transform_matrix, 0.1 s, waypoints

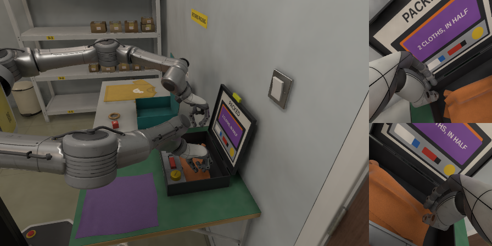R 786 -92 58, 17 0 -99, 99 -1 17, 12, tips 16 37 135, 26 64 136, 7 65 135, -11 43 71. L 825 87 152, 0 0 -100, -100 0 0, 12, tips 16 -37 135, 26 -65 135, 7 -65 135, -11 -43 71. Base. Camera 563 -743 701, 20 82 -53, 97 -22 2
right matrix: 0.012 0.986 0.169 0.786 1.000 -0.012 -0.002 -0.092 0.000 0.169 -0.986 0.058; gripper: 0.012; thumb: 0.016 0.037 0.135; index: 0.026 0.064 0.136; middle: 0.007 0.065 0.135; ring: -0.011 0.043 0.071
left matrix: -0.005 -1.000 0.003 0.825 -1.000 0.005 -0.001 0.087 0.001 -0.003 -1.000 0.152; gripper: 0.012; thumb: 0.016 -0.037 0.135; index: 0.026 -0.065 0.135; middle: 0.007 -0.065 0.135; ring: -0.011 -0.043 0.071
base: 0.000 0.000 0.000

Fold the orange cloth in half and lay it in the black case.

right matrix: 0.012 0.985 0.173 0.781 1.000 -0.013 0.000 -0.092 0.002 0.173 -0.985 0.029; gripper: 0.011; ring: -0.011 0.044 0.070
left matrix: -0.005 -1.000 0.007 0.825 -1.000 0.005 -0.001 0.087 0.001 -0.007 -1.000 0.152; thumb: 0.016 -0.036 0.134
base: 0.000 0.000 0.001
